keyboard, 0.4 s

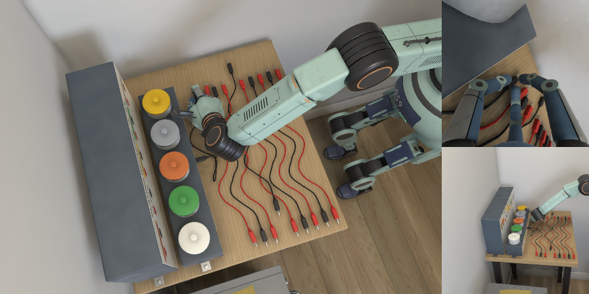R -88 1005 506, -32 56 76, 69 -42 60, 15, tips 0 -16 147, 14 8 147, -12 8 147. Camera 1026, -2 94 33, 100 2 0

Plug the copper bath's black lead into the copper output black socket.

> f4 x15 thumb 0 14 -7 index -18 -10 -11 middle 17 -10 -9
